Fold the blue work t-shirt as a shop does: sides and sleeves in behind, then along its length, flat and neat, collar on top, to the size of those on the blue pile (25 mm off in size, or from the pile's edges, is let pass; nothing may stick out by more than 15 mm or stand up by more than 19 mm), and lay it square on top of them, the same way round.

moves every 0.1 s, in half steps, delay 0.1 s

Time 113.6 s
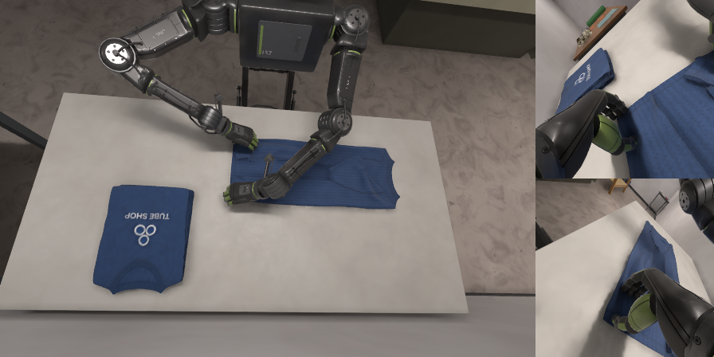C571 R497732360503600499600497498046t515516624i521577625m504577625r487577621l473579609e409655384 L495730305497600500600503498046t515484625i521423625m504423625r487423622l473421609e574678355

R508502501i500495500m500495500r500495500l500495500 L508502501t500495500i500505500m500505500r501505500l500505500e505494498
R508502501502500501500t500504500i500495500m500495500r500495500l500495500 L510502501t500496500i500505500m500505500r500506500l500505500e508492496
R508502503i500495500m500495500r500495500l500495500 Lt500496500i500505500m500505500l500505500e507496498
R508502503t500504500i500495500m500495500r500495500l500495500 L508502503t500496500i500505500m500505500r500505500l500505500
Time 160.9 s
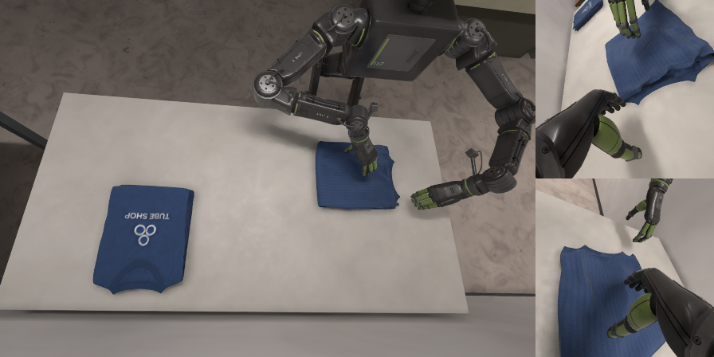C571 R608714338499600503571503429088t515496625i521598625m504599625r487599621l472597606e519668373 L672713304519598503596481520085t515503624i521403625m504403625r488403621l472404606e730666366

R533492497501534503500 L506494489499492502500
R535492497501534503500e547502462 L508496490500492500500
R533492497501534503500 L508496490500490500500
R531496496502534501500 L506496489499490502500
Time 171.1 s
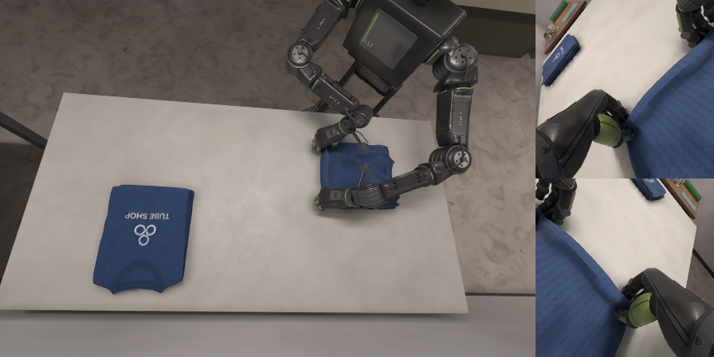C571 R580732356515599503403515481014t515529625i521558626m504559625r487556622l472557609e544673413 L579730303515599496596484478011t514469625i521443626m504443625r488445622l472443609e664673324

R505502504t500504500i500494500m500495500r500494500l500494500 Li500508499m500506500r500505500l501506500
Rt500502500i500492499m500495500r500494499l500495500 Li500508498m500506499r500505500l500505500
Ri500495498m500494499r500495499 Lm500507499r500504500
Rt500502499m500494499 Lt501492498i499505498m500503498r500503500
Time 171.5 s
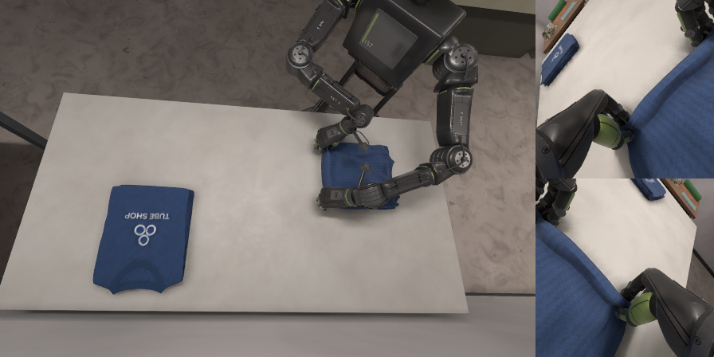C571 R580732356515599502403515481011t515529626i522554627m504554626r487550622l472550610e544673413 L580730303515599496596484478009t514473625i522448626m504448626r488451622l472450610e665673324

Rm500494500 Lt502482496i498509497m501504498
Rm500494500 Lt503474492i498513495m501506496
Rt501516496i499493497m500498498 Lt503473491i498514494m501507496
Rt502526493i499489496m500497496 Lt503474491i498515494m501508496
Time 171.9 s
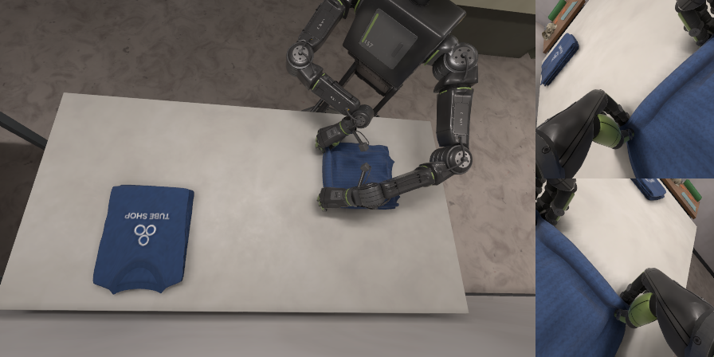C571 R580732356515599503403515481009t515526625i521550625m504549627r487548622l472549610e544673413 L580730303515599496596484478005t515469625i521450626m504448626r487453622l472451609e665673324

Rt503532490i499486494m501495496
hold
Lt504474491m500508497
L500500500
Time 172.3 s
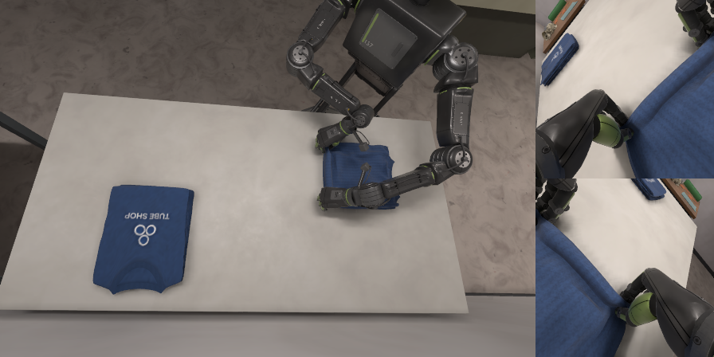C571 R581732356515599503403515480005t515531625i521551626m505551626r487548622l472549610e544673413 L580730303515599496596484478004t514468625i517450625m505449626r488453622l472451609e665673324

R499496502 L502494501m500508496
R499488502501500503500 L502488501501500503500i502515494m500509496
R501482503501500504500t502528490 L502480501501500504500
R503476503498500506500m500492496 L503474503500500506500t503473490
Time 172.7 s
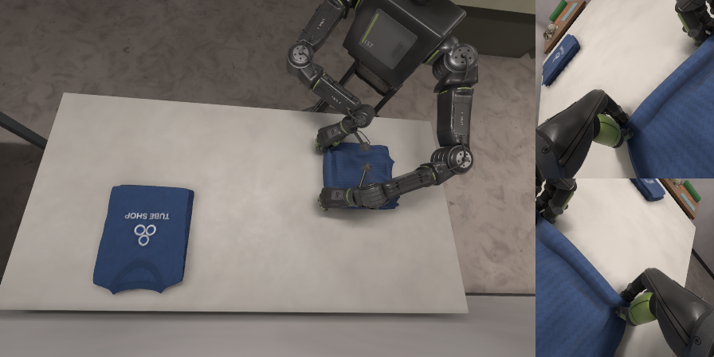C571 R580730356514599503403514481005t515531625i521551626m505551626r487548622l472549610e545672412 L580728303514599497597486478004t516469625i526452625m503449626r488453622l472451609e666672324

R504470506498500506500 L503468503500500506500
R504466506498500506500i498483493 L503466503502500505500t502471490i493511495
R505464504498500506500 L504464501502500507500
R506462502499500508500 L506462502501500509500i495513494m502510495e517484495
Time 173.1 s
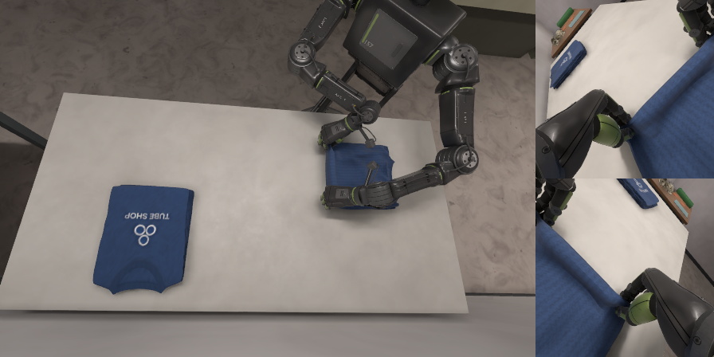C571 R581723356510600502402510480005t515531625i523551626m504551626r487548622l472549610e545669411 L581722303509600498597491478003t514468625i519451625m503449626r488453622l472451609e669670323

R508460503499500508500t502529489 L506460502502500507500i500515494
R509460503499500508500e508470488 L508460501502500507500
R509462503497500508500e509458486 L508460501502500507500
R508466503497500508500e512454485 L509462503502500507500
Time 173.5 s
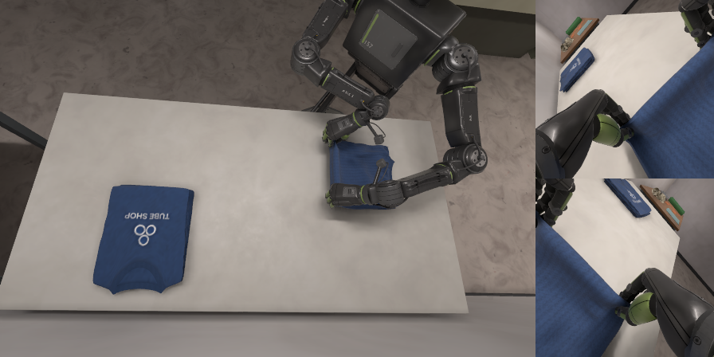C571 R583715356503600501402503480005t515531625i523551626m504552626r487549622l472549610e547662408 L582714302504600499598496478003t514468625i521451625m503449627r488453622l472451609e673667323

R508470503500500506500 L508466503500500506500
R507474505501500504500 L506474502501500504500
R503484503 L503484503
hold
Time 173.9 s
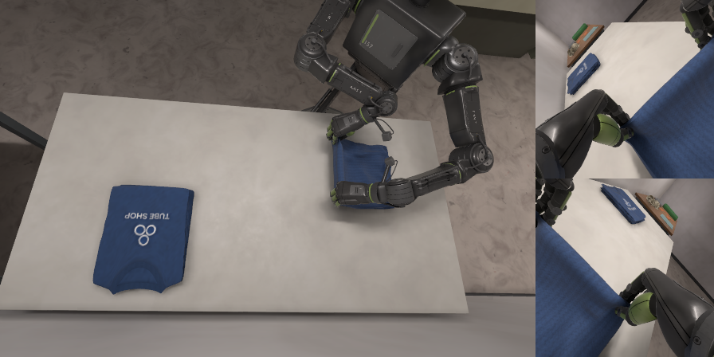C571 R584710356500600500402500480005t515531625i523551626m504552626r487549622l472549610e549657406 L583709303500600500598500478003t514468625i520450625m503449627r488453622l472451609e676666323

hold
hold
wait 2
R499488504499500502500 L502488501499498502500
R497480503499498504500 L504480501501498504500
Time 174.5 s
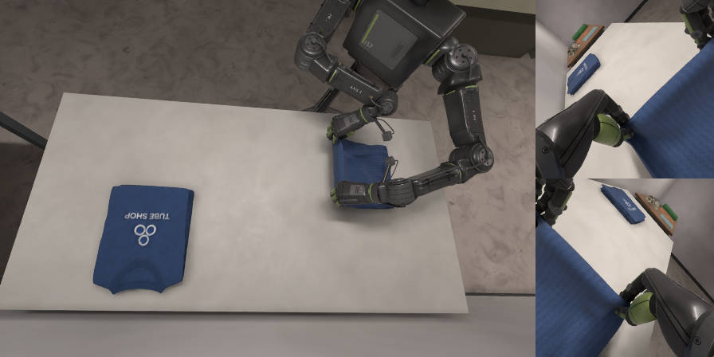C571 R584709356500600500402500480005t515531625i523551626m504552626r487549622l472549610e549657406 L584708303500600500598500479003t514468625i520450625m503449627r488453622l472451609e676666323

R497476503499496504500 L504474501501496504500
R497474503499496504500e501474498 L506474502501496504500
R497472503498496506500e501466498 L506472502501496504500
R497470503498494506500e498472499 L503470503501496504500
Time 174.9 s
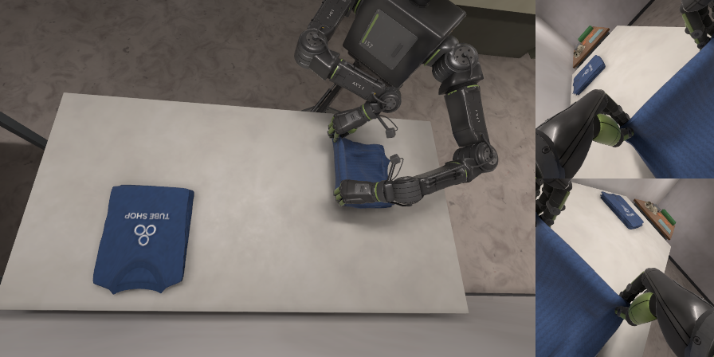C571 R583704356496600499403496478005t515531625i523551626m504552626r487549622l472549610e549652406 L585703302496600501598504481003t514468625i520450625m503449627r488453622l472451609e679664323

R495470502498494506500e500474500 L503468503500496506500
R492466504498496506500e497468503 L504464501500494506500
R492466504498494506500e499468502 L504464501502494507500
R492464504498494506500e499466504 L505464504502494507500
